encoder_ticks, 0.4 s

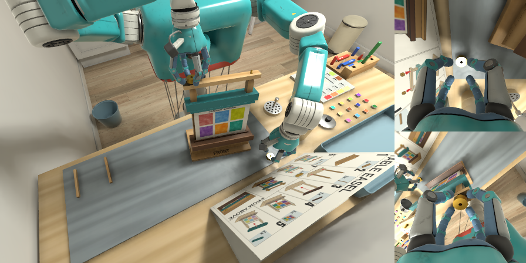R joints 115 58 -69 108 112 -99 -107, 401 -150 320, 19 -2 -98, -98 -8 -18, 36, tips 0 -25 123, 25 0 123, 0 25 123, -25 0 123. L joints 98 19 -94 45 -71 79 -87, 591 75 67, -1 0 -100, -64 -77 1, 39, tips 0 26 123, 26 0 123, 0 -26 123, -26 0 123. Torso joints 371. Base. Camera 772 -273 646, -52 19 -83, 37 93 -2
3355,2712,1261,3281,3323,926,831,36,0,-25,123,25,0,123,0,25,123,-25,0,123,3164,2267,974,2559,1245,2952,1053,39,0,26,123,26,0,123,0,-26,123,-26,0,123,371,0,0,2048

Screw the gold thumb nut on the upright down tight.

3359,2711,1256,3281,3324,925,864,25,0,-19,123,19,0,123,0,19,123,-19,0,123,3163,2267,974,2559,1245,2952,1053,39,0,27,123,27,0,123,0,-26,123,-25,0,123,371,0,0,2048
